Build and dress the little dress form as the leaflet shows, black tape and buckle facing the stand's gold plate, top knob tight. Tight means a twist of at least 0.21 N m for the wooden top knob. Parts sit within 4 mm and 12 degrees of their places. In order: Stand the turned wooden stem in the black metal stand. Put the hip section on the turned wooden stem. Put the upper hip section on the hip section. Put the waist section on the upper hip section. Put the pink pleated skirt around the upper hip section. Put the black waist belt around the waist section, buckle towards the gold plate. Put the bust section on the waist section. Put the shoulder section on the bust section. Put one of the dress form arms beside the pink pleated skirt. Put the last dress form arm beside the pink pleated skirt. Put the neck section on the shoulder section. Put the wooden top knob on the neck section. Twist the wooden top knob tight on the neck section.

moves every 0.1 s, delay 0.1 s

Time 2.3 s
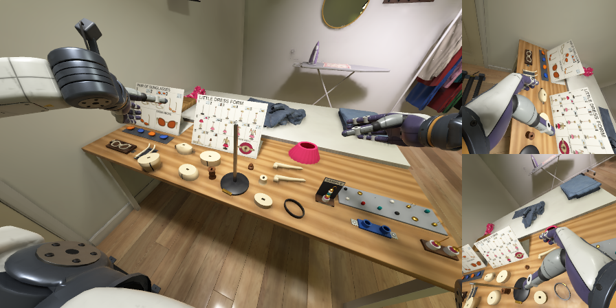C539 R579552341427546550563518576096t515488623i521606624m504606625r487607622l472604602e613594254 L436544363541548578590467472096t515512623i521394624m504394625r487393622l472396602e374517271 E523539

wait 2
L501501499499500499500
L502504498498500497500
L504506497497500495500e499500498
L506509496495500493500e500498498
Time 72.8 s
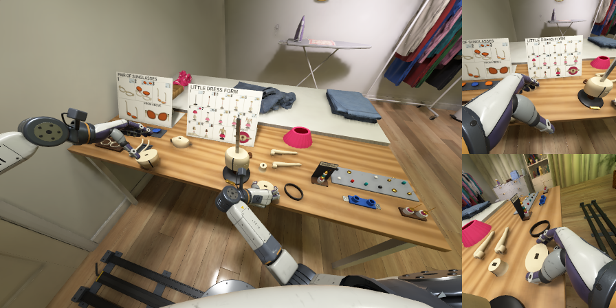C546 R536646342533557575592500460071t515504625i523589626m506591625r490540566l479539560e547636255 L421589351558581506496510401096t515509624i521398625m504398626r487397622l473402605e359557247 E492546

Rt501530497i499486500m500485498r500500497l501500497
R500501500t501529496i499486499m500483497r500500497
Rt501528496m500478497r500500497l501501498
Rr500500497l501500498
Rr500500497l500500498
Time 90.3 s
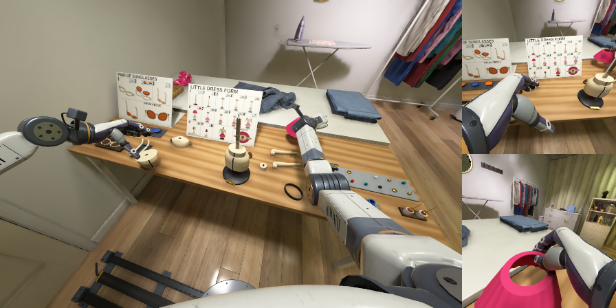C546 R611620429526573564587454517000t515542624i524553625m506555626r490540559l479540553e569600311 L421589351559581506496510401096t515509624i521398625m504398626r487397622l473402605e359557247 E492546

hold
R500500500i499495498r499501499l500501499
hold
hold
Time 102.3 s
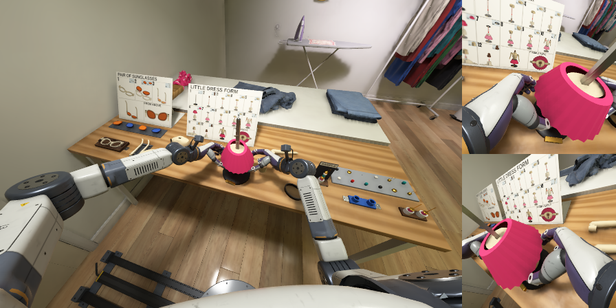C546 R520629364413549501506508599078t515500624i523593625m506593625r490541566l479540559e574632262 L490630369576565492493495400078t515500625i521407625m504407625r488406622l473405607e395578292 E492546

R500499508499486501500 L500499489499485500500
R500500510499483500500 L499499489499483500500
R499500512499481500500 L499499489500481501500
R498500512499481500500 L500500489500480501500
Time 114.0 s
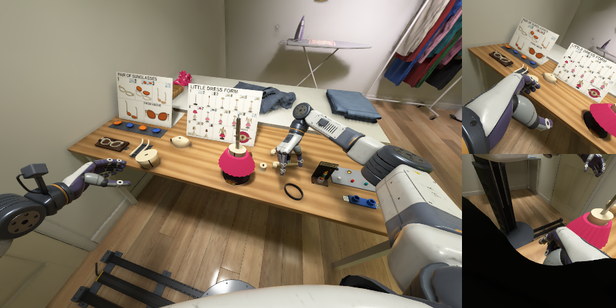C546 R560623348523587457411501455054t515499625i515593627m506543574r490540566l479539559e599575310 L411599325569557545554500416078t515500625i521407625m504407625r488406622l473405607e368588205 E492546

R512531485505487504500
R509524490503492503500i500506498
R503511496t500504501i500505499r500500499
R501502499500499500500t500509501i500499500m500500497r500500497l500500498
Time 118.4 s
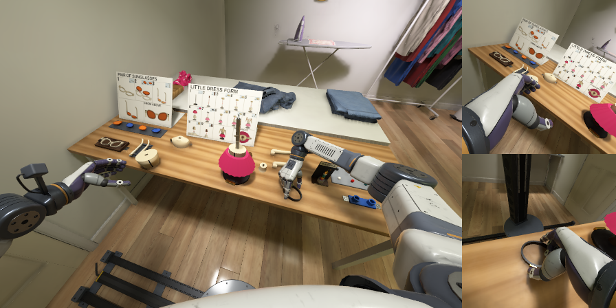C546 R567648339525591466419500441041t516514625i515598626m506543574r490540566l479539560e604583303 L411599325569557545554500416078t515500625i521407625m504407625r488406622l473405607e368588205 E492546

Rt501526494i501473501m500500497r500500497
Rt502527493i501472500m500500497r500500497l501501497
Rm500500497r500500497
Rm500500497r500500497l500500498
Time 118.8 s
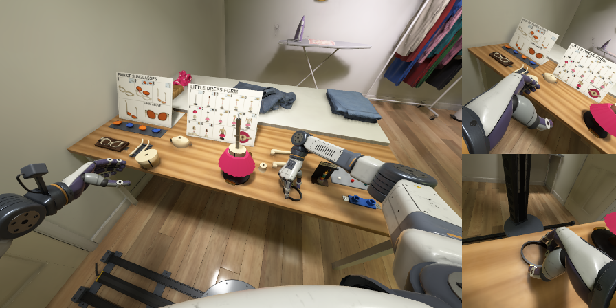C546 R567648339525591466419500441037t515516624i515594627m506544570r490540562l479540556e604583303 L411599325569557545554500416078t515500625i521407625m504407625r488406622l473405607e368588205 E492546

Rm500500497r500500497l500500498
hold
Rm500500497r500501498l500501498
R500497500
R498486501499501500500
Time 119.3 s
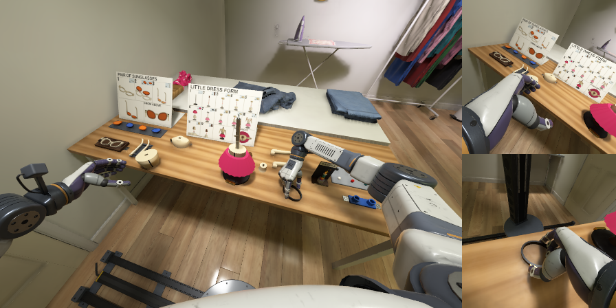C546 R567648339525591466419500441037t515516624i515594627m506544566r491540558l479540553e604583303 L411599325569557545554500416078t515500625i521407625m504407625r488406622l473405607e368588205 E492546

R495472502500503500500m500501498r499501499l500501499
R489459505500507500500e508483500
R483453506500512500500
R479453508499517500500i502473501r500501499
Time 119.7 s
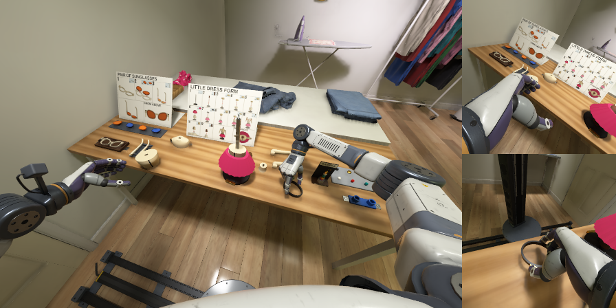C546 R565639340523591465416500445038t516516624i515594627m506544563r490541557l478541552e606580303 L411599325569557545554500416078t515500625i521407625m504407625r488406622l473405607e368588205 E492546

R479457508499519500500
R480462507500520500500
R481465506500520500500
R483468505500520500500
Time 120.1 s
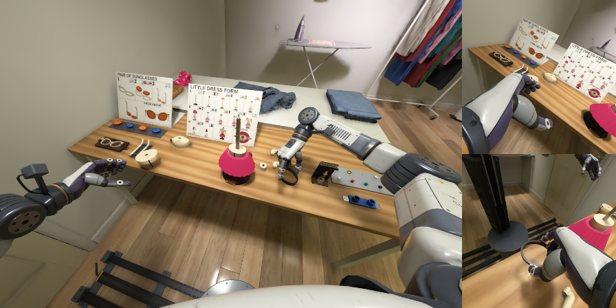C546 R556621343514591460405500468038t515517624i516594627m506545563r490542556l478542551e609574303 L411599325569557545554500416078t515500625i521407625m504407625r488406622l473405607e368588205 E492546

R483470505500520501500e510489494
R485471505500520501500e511488493
R486472504500520501500e511489492
R487472503500520500500
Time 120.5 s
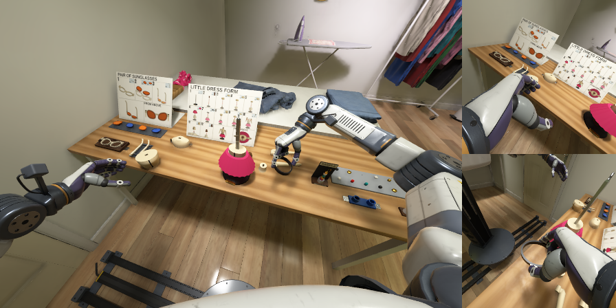C546 R549608345502591458400500495038t515517624i516594627m506545563r490542556l478542551e613570301 L411599325569557545554500416078t515500625i521407625m504407625r488406622l473405607e368588205 E492546

R487473503500520500500
R488474503500520500500
R488475503500520501500
R489476502500520501500
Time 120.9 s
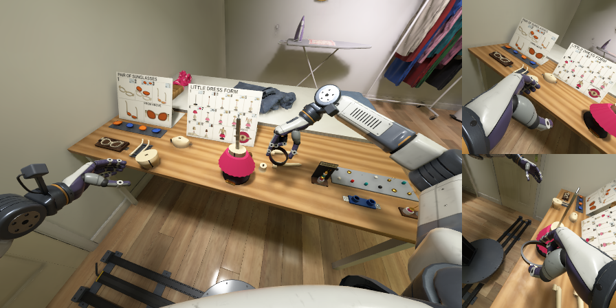C546 R543597347491591459403500523038t515517624i516594627m506545563r490542556l478542551e617566297 L411599325569557545554500416078t515500625i521407625m504407625r488406622l473405607e368588205 E492546

R489476502500520500500
R489476502500520500500
R489477503500520500500
R489478503500520500500
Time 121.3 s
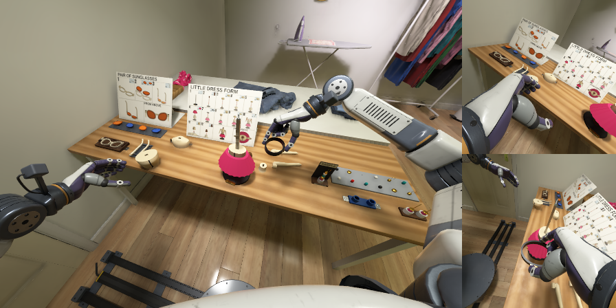C546 R538587348479591463413500549038t515517624i516594627m506545563r490542556l478542551e620563294 L411599325569557545554500416078t515500625i521407625m504407625r488406622l473405607e368588205 E492546

R489479503500520500500
R489480503500520501500e504488496
R488480503500520501500
R488480503500520500500t503526494i500473500r500501499l500500499
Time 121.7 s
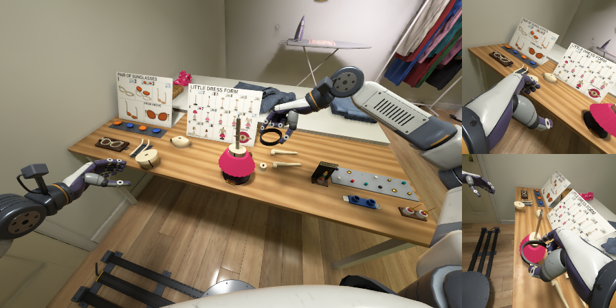C546 R533579349470590470430500572038t515517624i516594627m506545563r490542556l478542551e622559292 L411599325569557545554500416078t515500625i521407625m504407625r488406622l473405607e368588205 E492546

R488482503500520500500
R488483504500520500500
R487483504500520500500
R486483504500520500500
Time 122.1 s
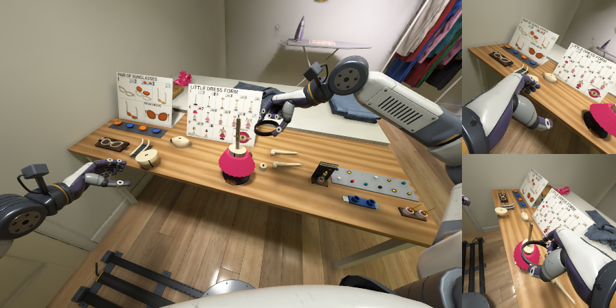C546 R528571351462590480453500588037t516517624i514594626m506545563r490543555l478542551e622555293 L411599325569557545554500416078t515500625i521407625m504407625r488406622l473405607e368588205 E492546

R486485504500520500500
R486487505500520500500
R485488506500520500500
R484488506500520500500e483486518
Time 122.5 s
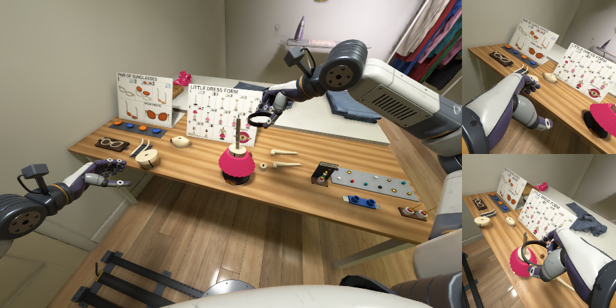C546 R522565353458590491479500598037t516517624i514594626m506545563r490543555l478542551e618552298 L411599325569557545554500416078t515500625i521407625m504407625r488406622l473405607e368588205 E492546

R483490507500520500500
R483491507500520500500t501526494i502474501
R482494508500520500500
R481496509500520500500
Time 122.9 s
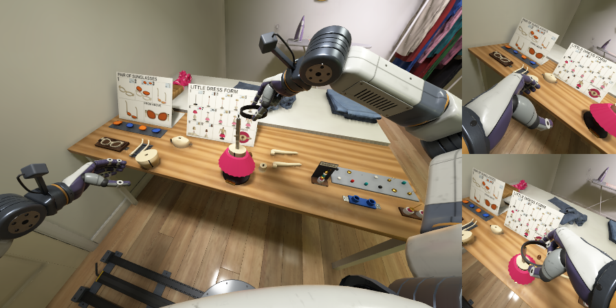C546 R516561356457590503507500600037t516517624i514594626m506545563r490543555l478542551e610546306 L411599325569557545554500416078t515500625i521407625m504407625r488406622l473405607e368588205 E492546

R479500510500520500500
R478508511500520500500
R480518511500518500500
R488535507500511500500
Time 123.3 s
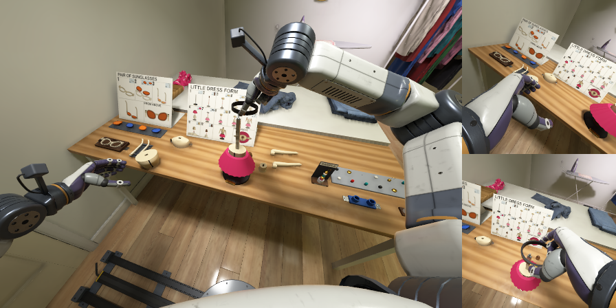C546 R508561361459590515534500594038t516517624i515594626m506545563r490543555l478542551e597543315 L411599325569557545554500416078t515500625i521407625m504407625r488406622l473405607e368588205 E492546

R496550503e497521503
R501559500e505526499
R501558500e507525497
R500557499
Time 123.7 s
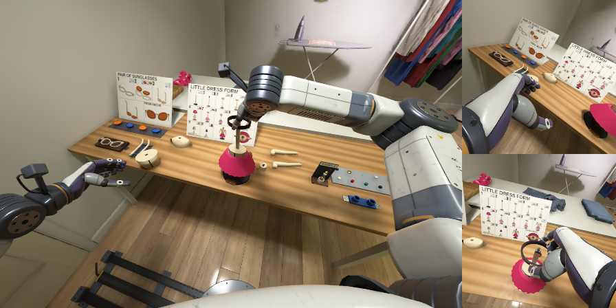C546 R505579363461590519544500590038t516517624i515594626m506545563r490543555l478542551e593550317 L411599325569557545554500416078t515500625i521407625m504407625r488406622l473405607e368588205 E492546

R499554500
R500544500
R500533500t501525495i502474501
R501517499
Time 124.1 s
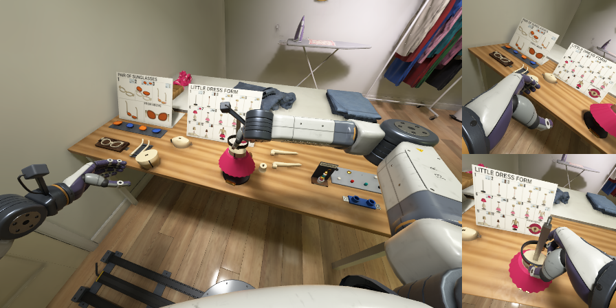C546 R504600363461590518543500590038t516517624i515594626m506545563r490543555l478542551e594561316 L411600325569557545554500416078t515500625i521407625m504407625r488406622l473405607e368588204 E492546

hold
R500500500
hold
hold
hold
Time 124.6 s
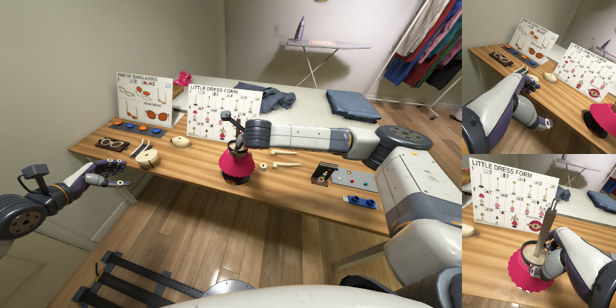C546 R504605363461590519543500590038t515517624i516594627m506545563r490543555l478542551e594564316 L411600325569557545554500416078t515500625i521407625m504407625r488406622l473405607e368588205 E492546

hold
R499501500500501500500
R499503499499502500500
R499507499
R499510500500501500500e498502501
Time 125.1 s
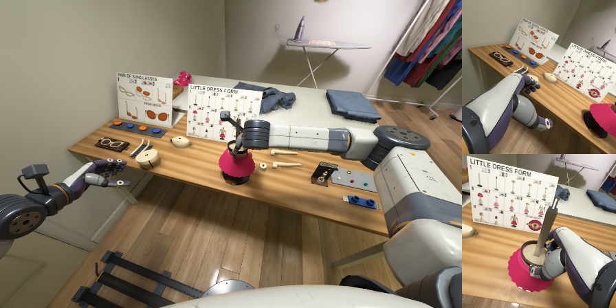C546 R504606362461590518545501589038t515517624i516594627m506545563r490543555l478542551e594564316 L411600325569557545554500416078t515500625i521407625m504407625r488406622l473405607e368588205 E492546

R499509500
R500504500
hold
hold
hold
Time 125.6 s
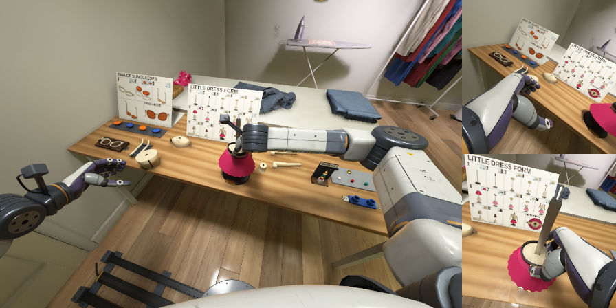C546 R504608362461590519545501589038t515517624i516594627m506545563r490543555l478542551e593564316 L411599325569557545554500416078t515500625i521407625m504407625r488406622l473405607e368588205 E492546

R500507500499500500500t503526494
R500513500
R500511500
hold
R500500500
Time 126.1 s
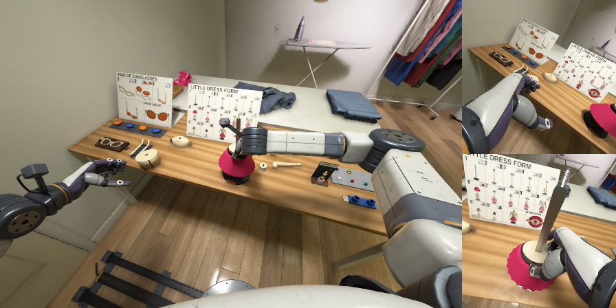C546 R504612362461590518545501589038t515517624i516595627m506545563r490543555l478542551e593566316 L411599325569557545554500416078t515500625i521407625m504407625r488406622l473405607e368588205 E492546

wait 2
Rt501513498i500487501
Rt499500500i500499500
Rt500498500i500502500
Rt500496500i500503500
Rt500487500i500506499m500499503r500499502l500499501
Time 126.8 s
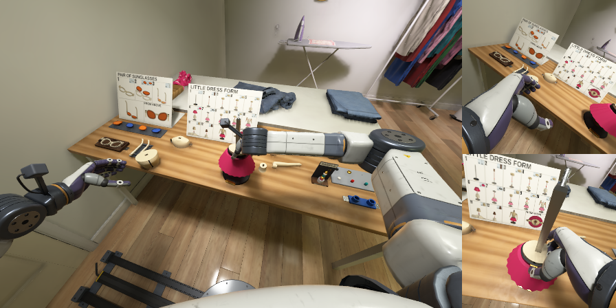C546 R504612362461590518545501589042t515515624i515598626m506545563r490543555l478542551e593566316 L411599325569557545554500416078t515500625i521407625m504407625r488406622l473405607e368588205 E492546

Rt500482500i500507498m500499506r500498506l501498505
Rt500487500i500504499m500500506r500499504l500499504
Ri500499500m500500506r500497504l501498504
R502493499i500495501m500500505r500499505l501499504 L494502507500499500500t500510499i500493500m500490500r500491500l499493497
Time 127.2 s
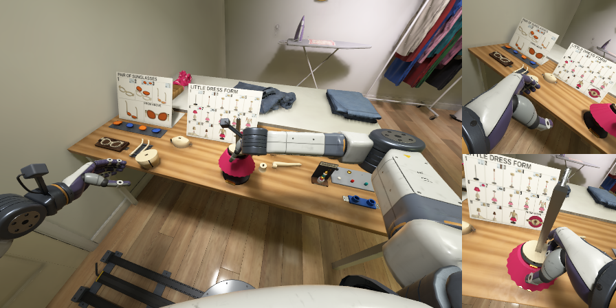C546 R504612362461590518545501589061t515498625i515604624m506544569r490541560l478540555e593566316 L411599325569557545554500416078t515500625i521407625m504407625r488406622l473405607e368588205 E492546

R505481498i500493501m500500504l501500504 L483507521500497500500
R509467496r500501503 L476514533500494500500i500494500r500493500
R512458495r500500502e513476496 L477520539500493500500t500502500i500496500l500498499
R520457491501499502500m500500501l500500501 L479525540500492500500
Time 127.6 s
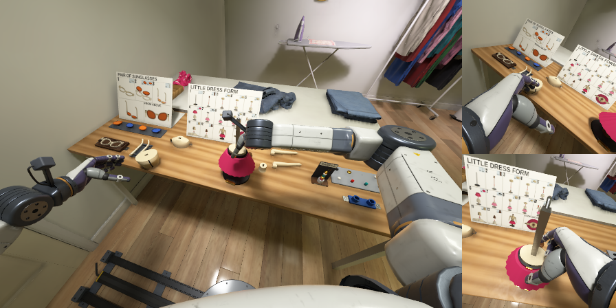C546 R507603361461590518545501589057t515498625i515596626m506544574r490540565l479539559e595563316 L404603334566557548559500419096t515510624i521398625m504397625r487397622l472398604e366588210 E492546

R533464485502497505500 L480526541500491500500
R546476480504495509500 L482526541500490501500
R552486478506493513500 L482524541500491501500
R552492477506491516500 L481525541500491501500
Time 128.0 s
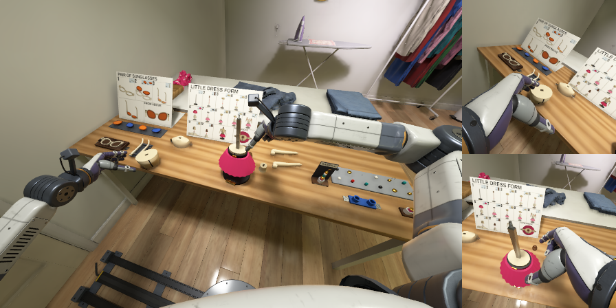C546 R521589355453586520541501591057t515498625i515596626m506544574r490540566l479539560e610557305 L396613351560557556568500427096t515510624i521399626m504397625r487396622l472398603e370598223 E492546

R548493478506490517500 L481526541500492500500
R548492478506490517500 L485527538500494500500
R549491478506491517500 L492526531500496500500
R550493478505492516500 L498521520
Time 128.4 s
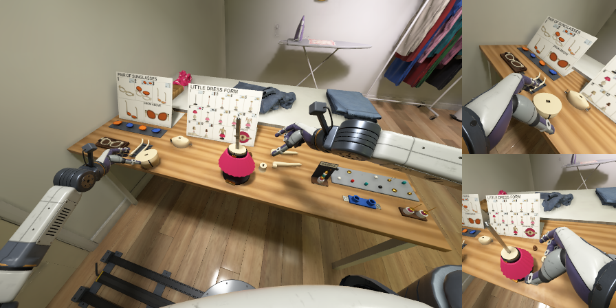C546 R540585346432571519528501596057t515498625i515596626m506544574r490540566l479539560e633555272 L389623367555557561574500433096t515510624i521399626m504397625r487396622l472398603e377607238 E492546

R547498479504493513500 L501511509
R536500485503496509500e502486450
R520500494
hold
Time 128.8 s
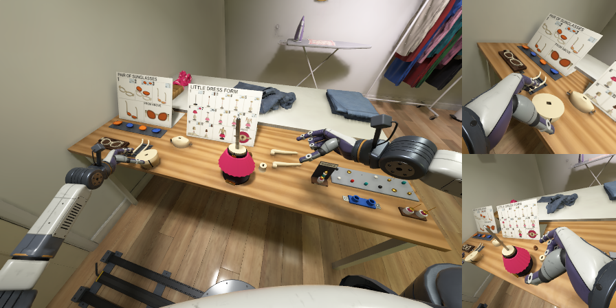C546 R556584339420558517521500598057t515498625i515596626m506544574r490540566l479539560e638547242 L388627371554557561575500434096t515510624i521399626m504397625r487396622l472398603e381609243 E492546

hold
R499501500
hold
hold
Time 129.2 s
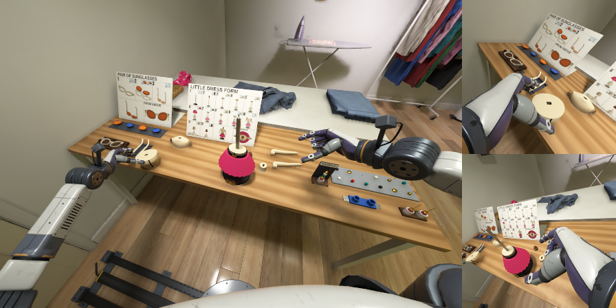C546 R556584339420558517520500598057t515498625i515596626m506544574r490540566l479539560e638547240 L388627371554557561575500434096t515510624i521399626m504397625r487396622l472398603e381609242 E492546

hold
L505511507
L510521513500499501500
L513524515
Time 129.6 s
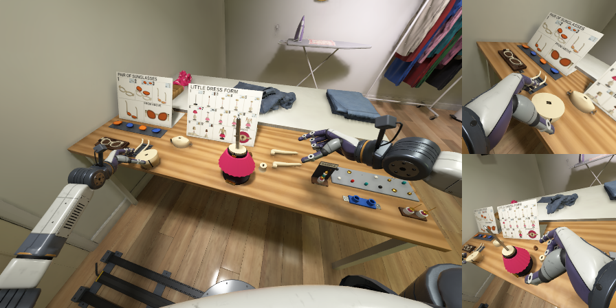C546 R556584339420558517521500598057t515498625i515596626m506544574r490540566l479539560e638547240 L390630373554557561575499434096t515510624i521399626m504397625r487396622l472398603e382610243 E492546

L511521513
L508517509
L506513507
R500500500 L504507504
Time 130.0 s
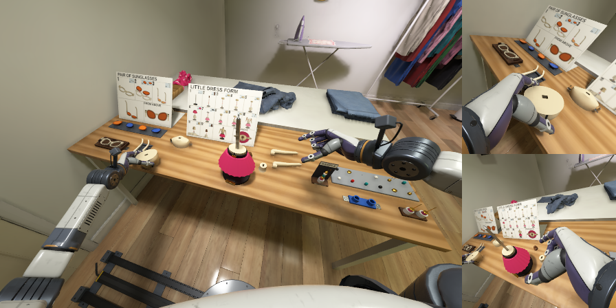C546 R556584339420558517521500598057t515498625i515596626m506544574r490540566l479539560e638547240 L394638377553558562576500434096t515510624i521399626m504397625r487396622l472398603e388614248 E492546

hold
hold
Lt500494500i500502499m500505500r500504500l500504502
Li500502500
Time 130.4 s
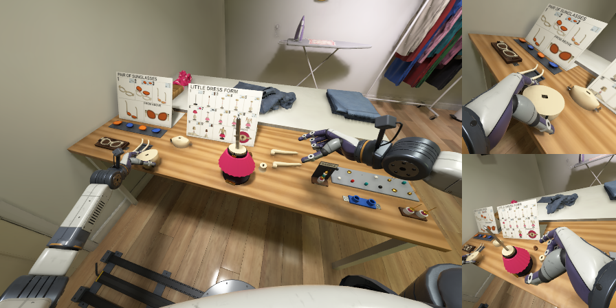C546 R556584339420558517521500598057t515498625i515596626m506544574r490540566l479539560e638547240 L394639378553558562576500435096t515509624i521399626m504397625r487396622l472398603e389615249 E492546

Lt500495500m500505500r500504500
Lt499500500i500494498m500505500r500504500
Lm500505500r500504500
Lm500505500r500504500
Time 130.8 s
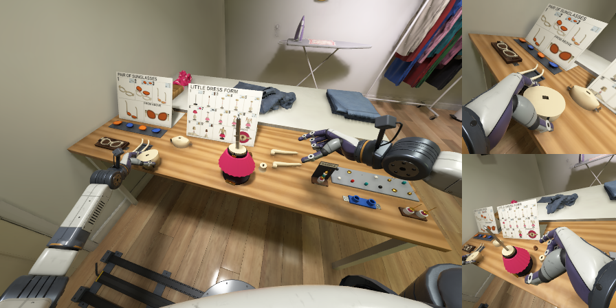C546 R556584339420558517521500598057t515498625i515596626m506544574r490540566l479539560e638547240 L394639378553558562576500435087t515505624i521402627m504404625r488402622l472401605e389615249 E492546

Lt500499500m500505500r500505500l500497498
Lm500505500r500505500
Lm500505500r500505500l500496498
Lm500505500r500505500l500497498
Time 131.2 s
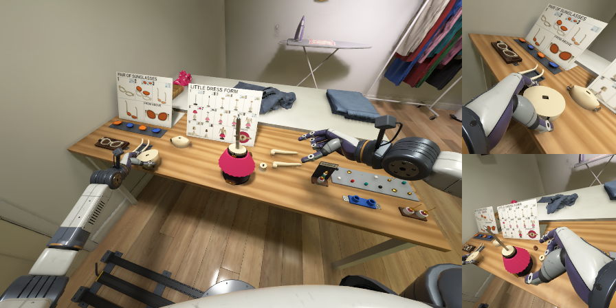C546 R556584339420558517521500598057t515498625i515596626m506544574r490540566l479539560e638547240 L394639378553558562576500435084t515505624i520401626m504411625r488408622l472399604e389615249 E492546

Lm500505500r500505500l500498499
Lt500497501m500500501r500499500
Lt500485502i500501501m500502500
Lt501473501i500507501m500505499
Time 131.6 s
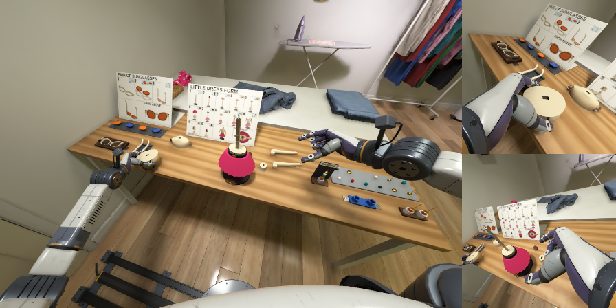C546 R556584339420558517521500598057t515498625i515596626m506544574r490540566l479539560e638547240 L394639378553558562576500435083t515504624i520401626m504413626r488412622l472396602e389615249 E492546

Lt501469499i500512502m500510498l500501501
Lt500473499m500514498
Li500509502m501516498
hold
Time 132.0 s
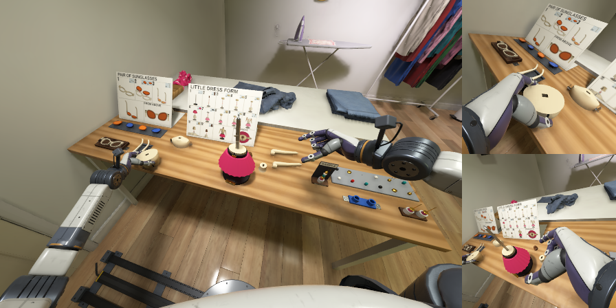C546 R556584339420558517521500598057t515498625i515596626m506544574r490540566l479539560e638547240 L394639378553558562576500435076t516498625i521405627m504410625r488410622l472397603e389615249 E492546

Ll500501501
Lt500473499
L502493500
L505481500500501500500
L513467499500502500500
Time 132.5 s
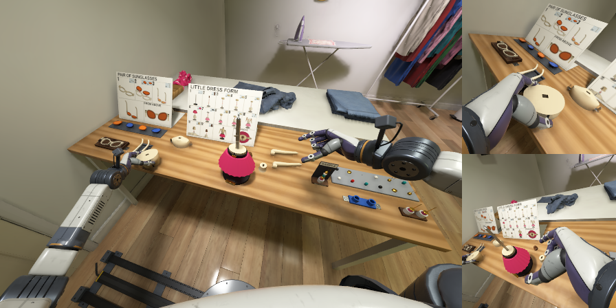C546 R556584339420558517521500598057t515498625i515596626m506544574r490540566l479539560e638547240 L395639378553558562576500435077t515499625i521404627m504411625r488410622l472398604e389615249 E492546

L524458497500505500500e493492502
L535455496500507500500e493491504
L540457496500509500500
L543459496500511500500
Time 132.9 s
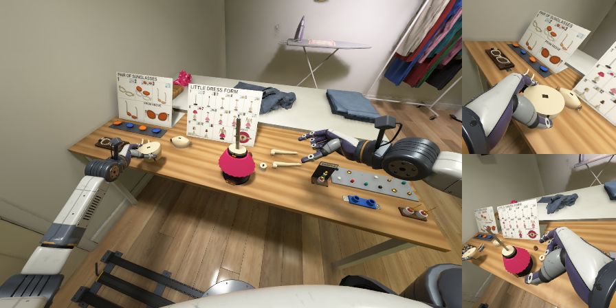C546 R556584339420558517520500598057t515498625i515596626m506544574r490540566l479539560e638547240 L403624377557558559572500430077t515499625i521404627m504411625r488410622l472398604e387613250 E492546

L543461495500512500500
L543459495500513500500
L543460496500514500500
L543458496500515499500
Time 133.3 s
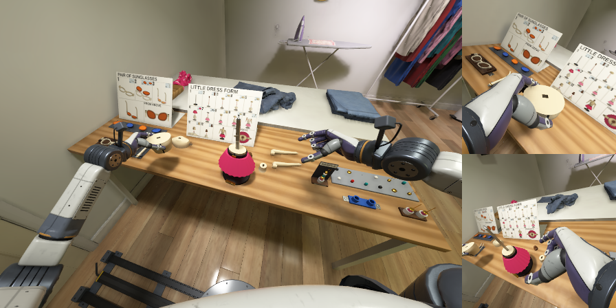C546 R556584339420558517521500598057t515498625i515596626m506544574r490540566l479539560e638547240 L421607375565558549560500420077t515499625i521404627m504411625r488410622l472398604e386609255 E492546

L542458496500515499500
L541457496500516500500
L540457497500516500500
L540457497500516500500
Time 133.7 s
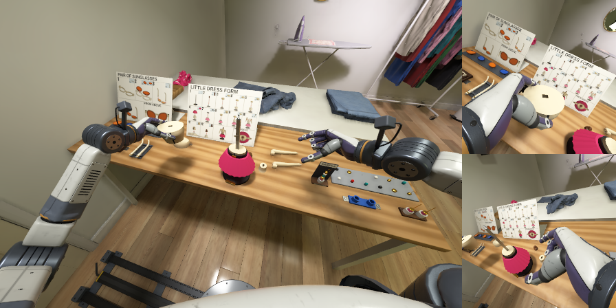C546 R556584339420558517521500598057t515498625i515596626m506544574r490540566l479539560e638547240 L439591373574558534542500409077t515499625i521404627m504411625r488410622l472398604e387604266 E492546

L541456497500517500500
L542457496500517500500
L543459496500517500500
L545462496500516500500
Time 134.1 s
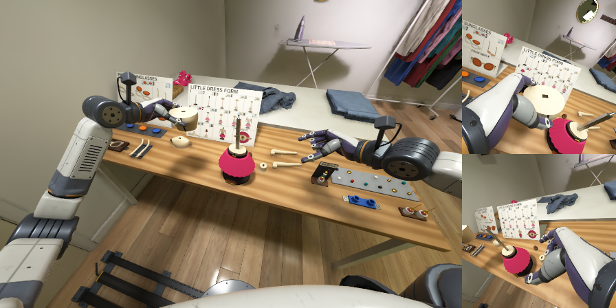C546 R556584339420558517521500598057t515498625i515596626m506544574r490540566l479539560e638547240 L456573371580558516520500402077t515499625i521404627m504411625r488410622l472398604e391595279 E492546

L547464497500516500500
L550468496500516500500
L552472495500515499500
L554479495500514499500
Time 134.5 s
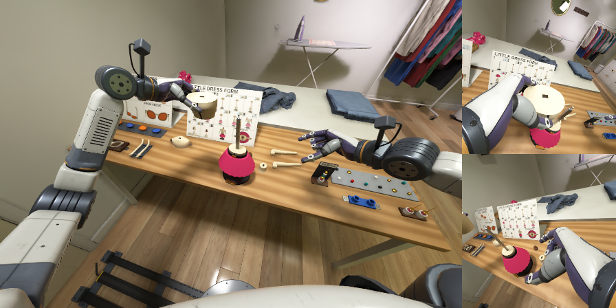C546 R556584339420558517521500598057t515498625i515596626m506544574r490540566l479539560e638547240 L475558368581558498497500400077t515499625i521404627m504411625r488410622l472398604e401586293 E492546

L554486495500513500500
L548497495500511500500
L536508496500507500500
L521513497500504500500
